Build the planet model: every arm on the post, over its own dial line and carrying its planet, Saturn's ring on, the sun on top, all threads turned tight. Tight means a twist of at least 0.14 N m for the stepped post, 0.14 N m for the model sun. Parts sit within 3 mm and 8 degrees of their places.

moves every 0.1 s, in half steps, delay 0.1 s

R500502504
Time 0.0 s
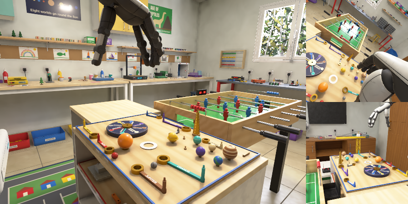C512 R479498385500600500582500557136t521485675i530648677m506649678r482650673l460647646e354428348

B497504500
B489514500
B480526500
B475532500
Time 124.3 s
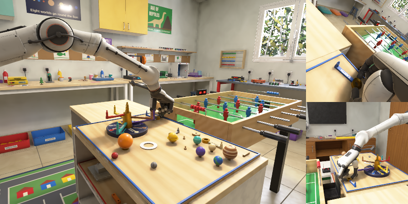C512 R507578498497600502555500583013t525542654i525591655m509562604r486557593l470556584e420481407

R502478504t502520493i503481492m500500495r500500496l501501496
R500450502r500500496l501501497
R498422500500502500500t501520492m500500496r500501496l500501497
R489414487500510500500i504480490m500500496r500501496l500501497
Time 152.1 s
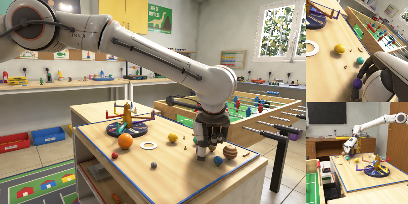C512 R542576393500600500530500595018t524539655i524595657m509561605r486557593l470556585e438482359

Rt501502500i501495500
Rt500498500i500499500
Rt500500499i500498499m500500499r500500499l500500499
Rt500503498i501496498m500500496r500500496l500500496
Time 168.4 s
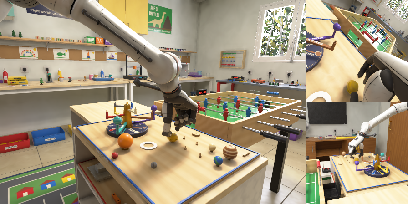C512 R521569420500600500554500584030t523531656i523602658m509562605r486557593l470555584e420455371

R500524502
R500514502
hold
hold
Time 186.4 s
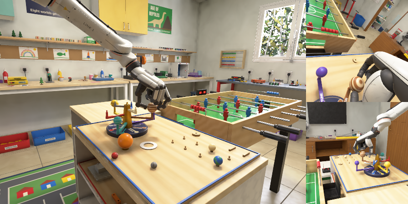C512 R500551447501600503598500483027t523532655i524597656m509564589r485561579l469560572e395442389

Rt498497505i498506505m500499508l500500504
Rt499499503m500499508r500497508l500499505
Ri499501501m500500509r500498506l502497508
Rm500499508
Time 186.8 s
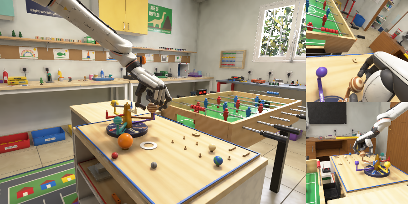C512 R500551447501600503598500483034t522528660i522604661m509563596r486559583l468559576e395442389

R500490502m500499507r500500503l501499503
R498474498500502500500r500500503l500500503
R488460479502508504500r500500503
R477460455501516508500r500500503
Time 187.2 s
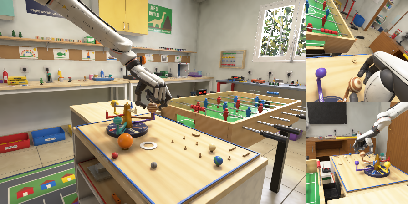C512 R499548447501600503598500482032t522529660i522604661m509562605r486558589l469556582e394441388

R466480428503524512500r500500503l501499501
R456506407502530518500
R451526398502532516500r500500502
R451532398501532512500
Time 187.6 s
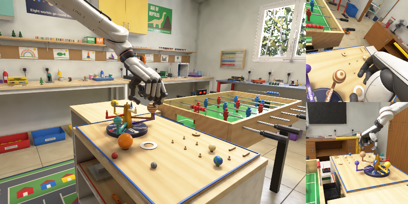C512 R493542435495600506595506469032t522529660i522604661m509562605r486557592l470555585e388436380

R449532400497532506500
R450530406494530499500
R456526423492526497500
R465524438490522497500
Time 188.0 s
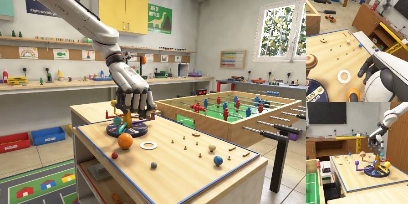C512 R480549410492599509583512445032t522529660i522604661m509562605r486557594l470555585e380431372

R466528440489520495500
R465538438489520495500
R466560440489520495500
R471580449490518495500
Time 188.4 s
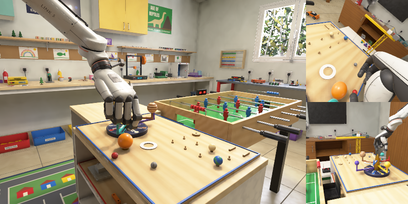C512 R473554396497600505573505432032t522529660i522604661m509562605r486557594l470555585e376429369

R483578472492512497500
R493560491
R498534500
hold
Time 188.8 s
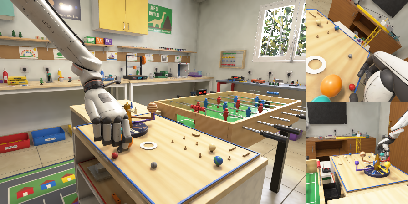C512 R469569388500600500567500426032t522529660i522604661m509562605r486557594l470555585e382432373

hold
R502502504500500500500
R502502504
R500504502t501506495i501495496
R500506502t502511495i502490496
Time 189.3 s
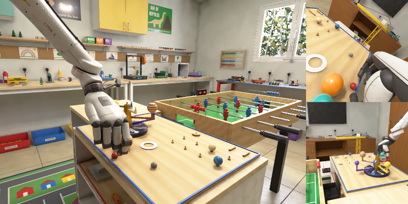C512 R469570388500600500567500426032t522529659i522603660m509562605r486557594l470555585e383432373

R502510502t500502500i500498500r500500499
R502510502t500497499i500502499r500499500
R502510500t500501499i500498499
R502508500t501502498i501499498r500500501
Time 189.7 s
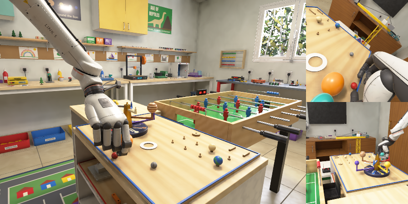C512 R469572388500600500567500426026t523533656i523599657m509562605r486557593l470555585e384432374

R502514502t501504499i501495499
R500520502i500498499
R500526502t500504499i500496499m500500498r500500497l500501498
R500526502t500503500i500498500m500500501r500500499l500501500
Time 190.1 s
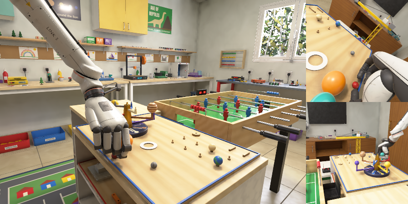C512 R469574388500600500567500426020t524537654i524595656m509562605r486557594l470555585e386433375

R502520502t500501500i500498500m499500500l501500500
Ri500500501m500500502r500500501l501500501
Ri500499500m500500501
Rt500503499i500496499m500500497r500501497l500500498
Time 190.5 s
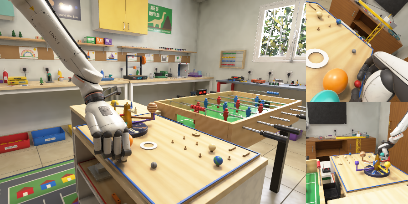C512 R469578388500600500567500426017t524539654i524593656m509562605r486557593l470556584e388434376

Rt500501500i500500501m500501500r500500501l500500501
Rm500500501r500500501l500500501
Rt500499501
Ri499503501
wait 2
Rt500506500i500496501
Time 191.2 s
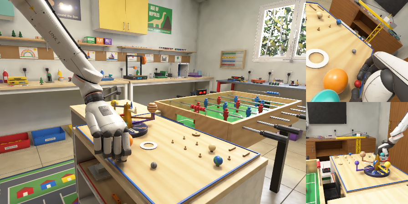C512 R469578388500600500567500426016t524540655i524593656m509562605r486557594l470556585e388434376

hold
Ri501495500
R500504502i501494500
Ri501494500
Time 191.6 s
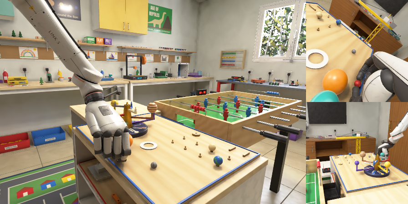C512 R469578388500600500567500426008t524546655i525589657m509561605r486557594l470556585e388434376

Rt500502500i500495500
Rt501499499i500499499
Rt501502498i500498498m500500497r500500497l500500497
Rt501503498i501497498m500499495r500500496l501500496
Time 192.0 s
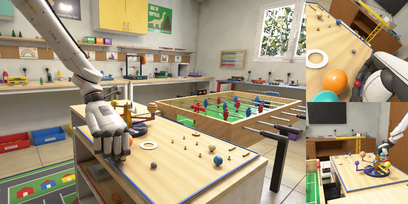C512 R469578387500600500567500426007t524545655i525586657m509561605r486557594l470556585e388434376

Rt500505499i501496499r500500496l501501496
R502496502t500503500i500497500m500500495r500500496l501501496
R500484502t500501500i500498500m500500495r500500496
R495468508500498500500m500501496r500501497l500501497
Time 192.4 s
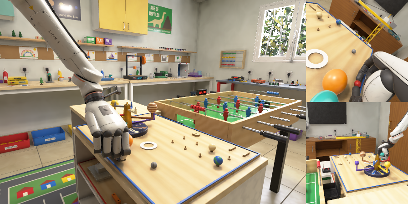C512 R469577388500600500567500426005t524546654i525585657m509561599r486557588l470557579e387434376

R486456515500496500500m500501498
R466450531500488500500m500501500
R440450550500478500500
R426452566500472500500t500503499i500497498m500501499r499501499
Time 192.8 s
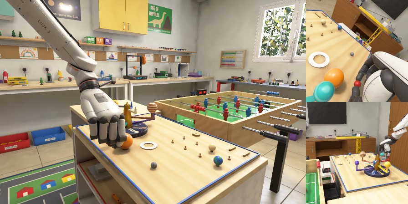C512 R464567392501600501572500430007t524546654i525585657m509562596r486558586l470558577e379431372

R427454578500470502500m500501498r499502498l500500499
R442454590500470504500t500504499i500496498m500501497r499501497l500501498
R467458597500470504500m500500496r500501497l500501497
R489464595502474504500m500500496r500501497l500501497
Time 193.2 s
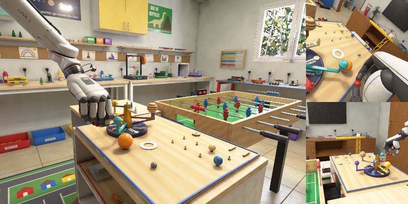C512 R450556409502600500585499447007t524546654i525585656m509563593r486559583l469558576e365427366

R501474579502480504500t501505498i501495498m500501497r500501497
R508478573502482502500r500502498
R511476580502480502500
R512482576502482502500t500503499i500497499r500501500
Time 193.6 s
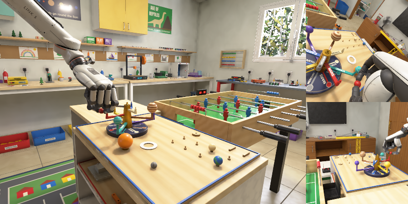C512 R450549426501600500592499461007t524546654i525585656m509564590r486561580l469559573e365427368

R510496559502486500500m500499501r500499501l501500501
R506504535502492500500t500504499i501496499
Ri501495498l501500500
Ri501496499r499501499
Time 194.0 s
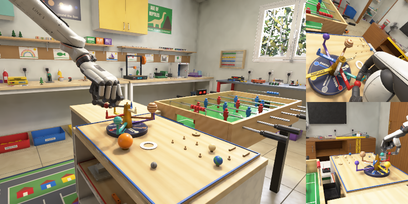C512 R452547436500600500595500469006t524546654i525585657m509563590r486560581l469559574e368428373

Rt500502499i500498499m500500501r499500500l501500500
Rm500500503r500499502l501499502
R502506504m500499504r500499503l501499503
R500512504m500499504r500499503l501499503
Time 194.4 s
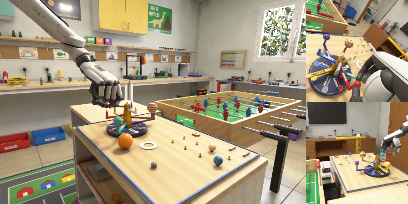C512 R452547436500600501595500469007t524546655i525585657m509563593r486560582l469558575e368428373

R500518504
R500518502
R502518502
R502518502
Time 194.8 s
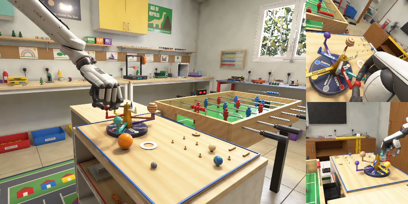C512 R452550436500600501595500469006t524546654i525585657m509562596r486559585l470558577e369429374

R500514502
hold
hold
hold
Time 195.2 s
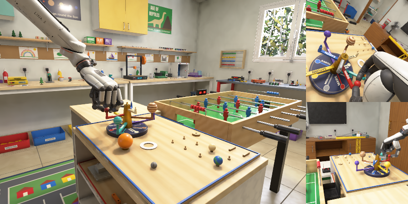C512 R452552436500600501595500469006t524546654i525585657m509562596r486559585l470558577e369429375

Rt500502500m500500501r500500501l500500501
Rt500501500i500499500l500500501
Rt500499500i500501500m500500499r500500499l500500499
Rt500499500m500500499r500500499l500500499
Rt500498500i500502500
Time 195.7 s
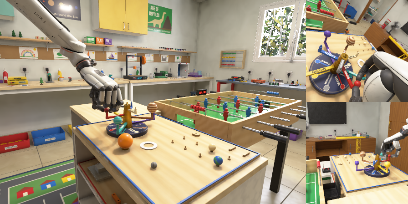C512 R452552436500600501595500469007t524545655i525586657m509562595r486559585l469557577e369429375

Rt500497500i500503500l501500500
Rt500494500i499507500m500500502r500500502l501500501
Rt500492500i499509499m500500506r500498504l501500502
Rt500495500m500500507r500498507
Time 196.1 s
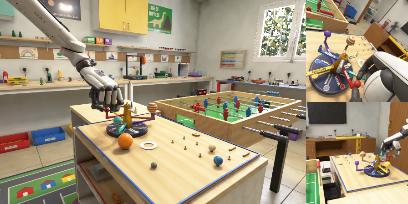C512 R452552436500600501595500469013t524542655i525590657m509562596r486559585l469557577e369429375

Rm500500506r500499506l500500502
Rm500500504r500500503l500500502
Rr500500502l500500502
R502500504m500500502r500500502l500500502
R502488504l500500502
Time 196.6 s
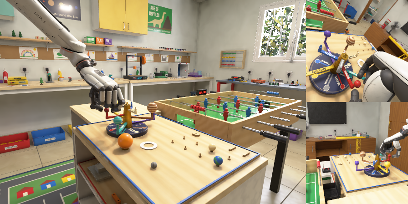C512 R452552436500600501595500469021t524537655i524597656m509562604r486557592l469557580e369429375

R502470502l500500502
R508446497l501499502
R521434490
R555450472
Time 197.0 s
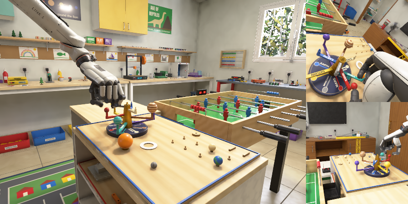C512 R452545436500600501595500469021t524537655i524597656m509562606r486557594l469557583e367428372

R590480454l501499501
R609510444
R611528442
R609536442
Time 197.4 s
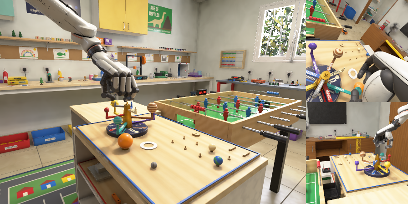C512 R469539426499600501595501470021t524537655i524597656m509562606r486557594l470556584e370428370

R609536442
R607536441
R609536442
R609538442
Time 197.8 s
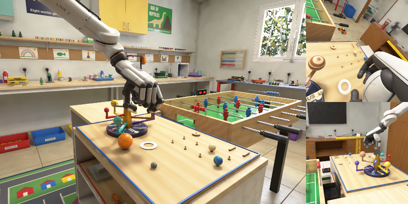C512 R489545415498600501595502470021t524537655i524597656m509562606r486557594l470555584e384432373

R611538440
R609536442
R609536442
R609538442
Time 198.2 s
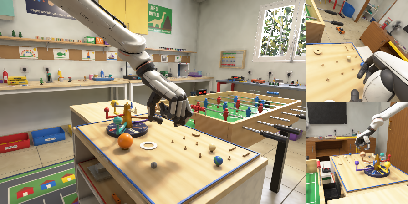C512 R516554399498600501595502470021t524537655i524597656m509562606r486557594l470555584e400440373

R609538442
R607538445499500494500
R602540447
R579538458
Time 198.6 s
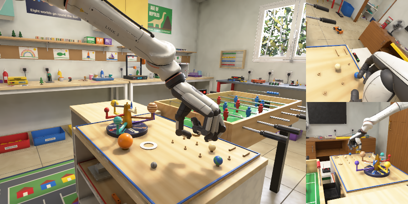C512 R539561386498600500595502470021t524537655i524597656m509562606r486557594l470555584e417452371

R553534472
R525520489
hold
hold
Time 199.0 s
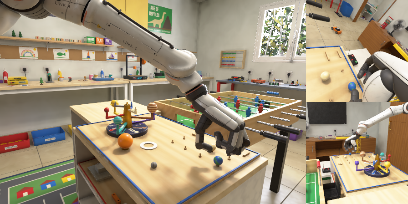C512 R551567379499600500595501470021t524537655i524597656m509562606r486557594l470555584e426462369

hold
hold
hold
hold
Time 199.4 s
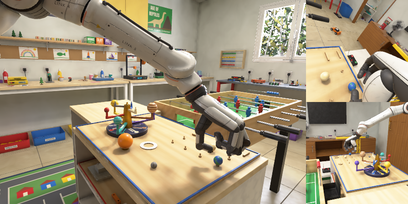C512 R551567379500600500595500470021t524537655i524597656m509562606r486557594l470555584e425461369

R501504506
hold
hold
R500502502
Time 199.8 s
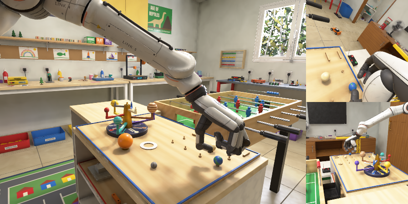C512 R551568380500600500595500470021t524537655i524597656m509562606r486557594l470555584e425462369

hold
R500514502
R500536502
R498548500
R500540500
R502522502
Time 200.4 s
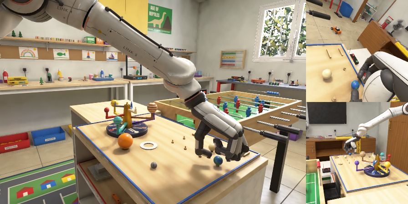C512 R551573379500600500595500470021t524537655i524597656m509562606r486557594l470555584e427464369

hold
hold
hold
hold
hold
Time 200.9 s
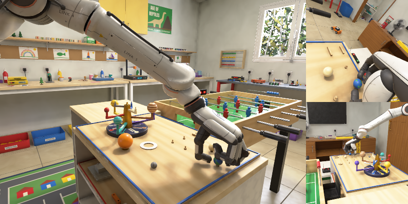C512 R551576379500600500595500470021t524537655i524597656m509562606r486557594l470555584e428465369

R500502502
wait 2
Rt500503500i500498500
Rt500505500i500495500
hold
Ri500495500
Ri500495500
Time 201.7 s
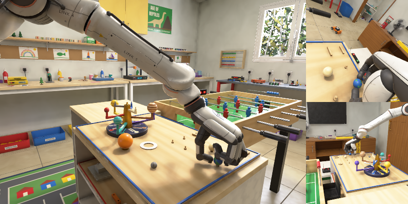C512 R551576379500600500595500470014t524541655i524592656m509562606r486557594l470555584e428465369

Rt500501500
Rt500502500i500495500
Rt500499500i500499500
Rt500501499i500498499m500500499r500500499l500500499
Rt501503498i501496498m500500496r500500496l500500497
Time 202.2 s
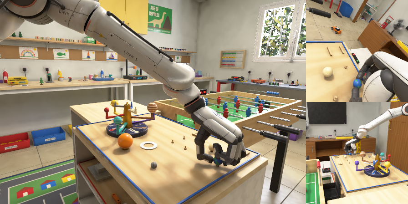C512 R551576379500600500595500470012t524542655i525589657m509562605r486557594l470555584e428465369

R500500502t501505498i501495498m500499495l501500496
R500488502i501495498m500500495r500500496l501501496
R498472504t501506499i501494498m500500495r500500496l501501496
R495452506m500500495r500500496
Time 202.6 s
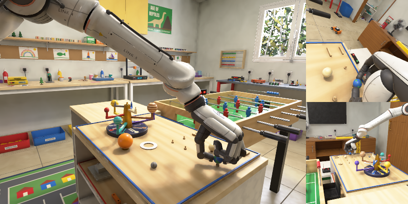C512 R551574379500600500595500470010t524543654i525587656m509561600r486557589l470556580e427464369

R487438513i501494498m500500496r500501496l500501497
R458438536500496502500t500506498m500500496r500501496l500501497
R425448560500492502500m500500496r500501496l500501497
R407462574500490502500m500500496r499501496l500501497
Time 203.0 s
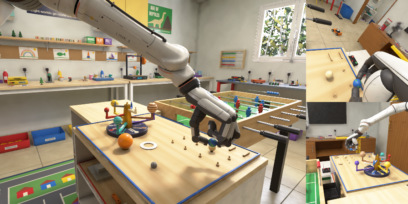C512 R545561384500600500596500471010t524543655i525587656m509562594r486558584l470558576e421456370

R401472578500488502500
R401480578500488502500m500502498r499502498l500501498
R399482579500488502500
R398482581500490504500
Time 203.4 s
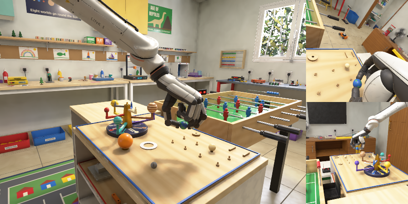C512 R524554400502600500598498479010t524543655i525587656m509563590r486559581l469559573e405443373

R400482584500490504500m500501499r500502499
R404480588500488504500
R411480593500488504500
R423480600499488506500
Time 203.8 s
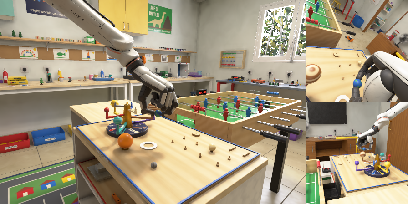C512 R503548418502600500599498487011t524543655i525587656m509564589r486561580l469559572e391436375

R432480607499488506500
R439480614500486504500
R443478618502486502500
R445478619502486502500
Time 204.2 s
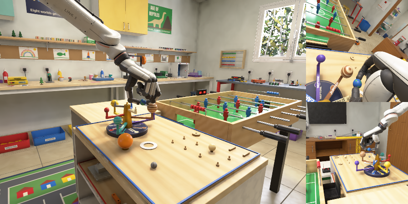C512 R488543441501600500600499497011t524543655i525587656m509564589r486561580l469559572e384434379

R447482617502486502500
R450496611500488502500
R455510600500490502500
R468526571502492502500
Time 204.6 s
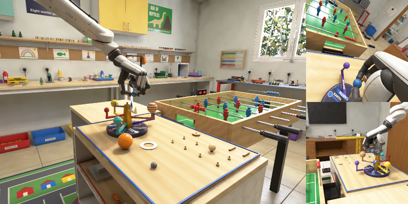C512 R477540465501600499600499505011t524543655i525587656m509564589r486561580l469559572e382436386

R486534535
R497526512
hold
hold
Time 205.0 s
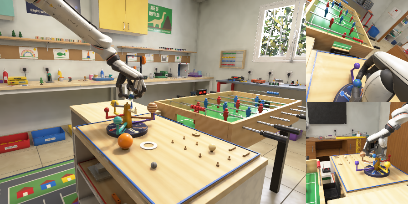C512 R474545472500600500600500508011t524543655i525587656m509564589r486561580l469559572e383438392

hold
R502510504
R502518504
R502520504
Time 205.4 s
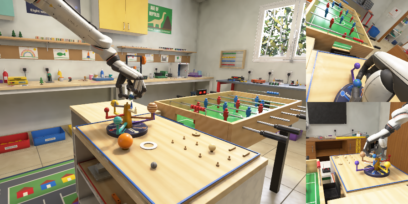C512 R474546472500600501600500508011t524543655i525587656m509564589r486561580l469559572e383438392

R502518504
R502518504
R500518502
R500512502
